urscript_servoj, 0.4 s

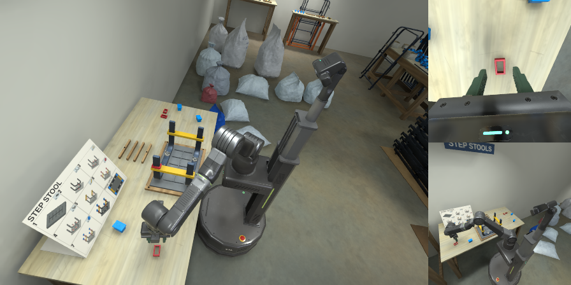R joints -62 59 53 0 68 140, 430 549 86, 0 0 -100, -98 -21 1, 50. Torso joints 410. Base. Camera 295 918 1047, -2 -73 -68, -98 -12 16
servoj([-1.0755, 1.0319, 0.9279, 0.0028, 1.1854, 2.4385])
rq_move(140)
set_torso([0.410])
set_base([0.000, 0.000, 0.0000])

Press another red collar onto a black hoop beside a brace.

servoj([-1.0896, 1.0628, 0.8905, 0.0032, 1.1932, 2.4874])
